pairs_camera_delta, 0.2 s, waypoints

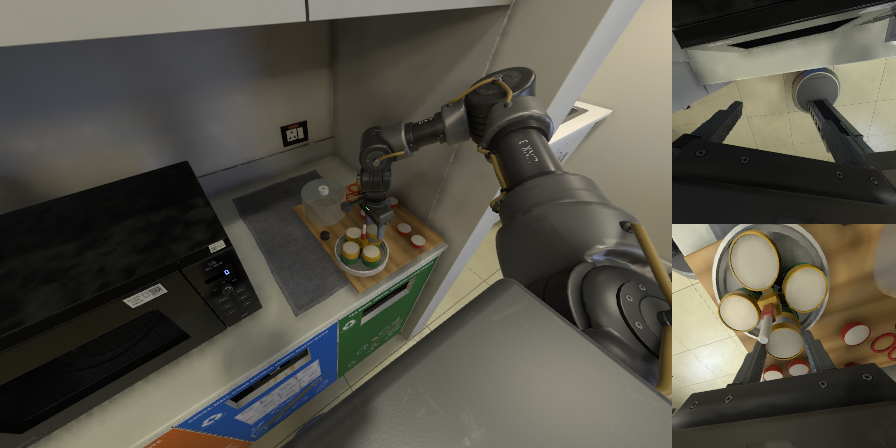R 122 16 764, 11 64 76, -47 -64 61, 51. L -439 183 190, 0 69 72, 98 -15 14, 110. Base. Head -32 46. Camera 1584, 0 -69 -72

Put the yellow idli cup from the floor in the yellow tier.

R: position x=-1 y=+7 z=+6 grip=-3 | L: position x=+0 y=+0 z=+0 | base forward=+0 left=+0 turn_left=+0.0
